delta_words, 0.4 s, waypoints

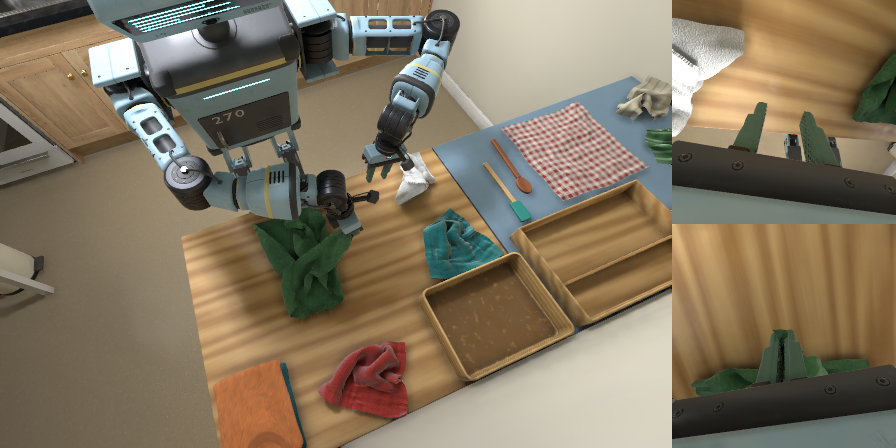R 11 798 406, 25 97 0, 37 -9 -92, 4. L 84 785 580, -16 98 -6, -91 -17 -37, 40. Base. Camera 1704, -4 88 47, 100 5 0

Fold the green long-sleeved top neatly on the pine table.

R left 45 up 38 near 24 tipnear 1 ccw 1 tipleft 2 open 2 L right 0 B500500500
